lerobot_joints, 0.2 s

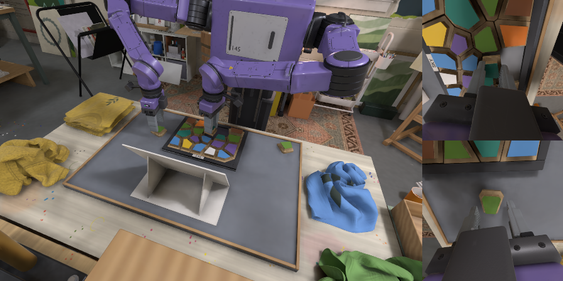R joints 114 62 47 122 -69 -78 -24, 415 -255 62, 0 0 -100, 98 21 0, 51. L joints 88 10 78 105 -67 -94 25, 356 -61 68, 0 0 -100, -99 16 0, 28. Torso joints 787. Base. Camera 930 149 552, -70 -25 -67, -37 93 4
{"right_j1.pos": 114.3, "right_j2.pos": 61.9, "right_j3.pos": 46.9, "right_j4.pos": 121.9, "right_j5.pos": -69.3, "right_j6.pos": -78.0, "right_j7.pos": -24.0, "right_grip.pos": 54, "left_j1.pos": 87.6, "left_j2.pos": 10.3, "left_j3.pos": 78.3, "left_j4.pos": 105.2, "left_j5.pos": -67.2, "left_j6.pos": -94.1, "left_j7.pos": 24.7, "left_grip.pos": 29, "t1.pos": 786.7, "forward.pos": 0.0, "left.pos": 0.0, "turn_left.pos": 0.0}

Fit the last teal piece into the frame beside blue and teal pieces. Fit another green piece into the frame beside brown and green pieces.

{"right_j1.pos": 114.3, "right_j2.pos": 61.9, "right_j3.pos": 46.9, "right_j4.pos": 121.8, "right_j5.pos": -69.3, "right_j6.pos": -78.0, "right_j7.pos": -23.9, "right_grip.pos": 54, "left_j1.pos": 87.5, "left_j2.pos": 10.4, "left_j3.pos": 78.3, "left_j4.pos": 105.0, "left_j5.pos": -67.2, "left_j6.pos": -94.0, "left_j7.pos": 24.5, "left_grip.pos": 26, "t1.pos": 786.7, "forward.pos": -0.1, "left.pos": 0.0, "turn_left.pos": 0.0}
